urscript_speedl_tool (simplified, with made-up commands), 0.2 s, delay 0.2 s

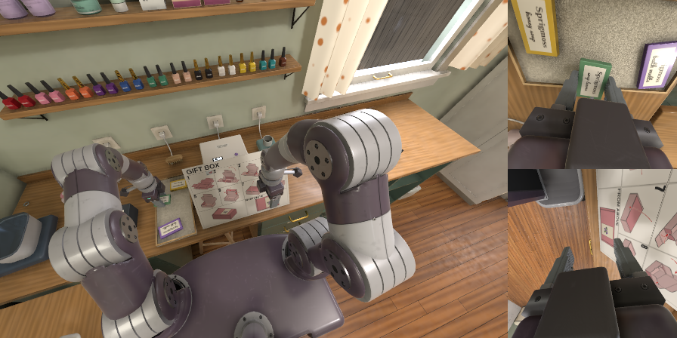R 57 612 312, 0 100 -1, -38 1 93, 70. L -421 748 362, 0 100 0, 21 0 -98, 46. Base. Camera 814, 0 81 58, 100 0 0

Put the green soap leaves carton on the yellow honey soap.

right: speedl(in_tool([-0.001, 0.002, 0.001, 0.00, 0.00, 0.00]), a=5)
right: rq_move(65)
left: speedl(in_tool([0.095, -0.150, 0.009, 0.01, 0.00, -0.13]), a=5)
left: rq_move(150)
set_base([0.000, 0.000, 0.00])
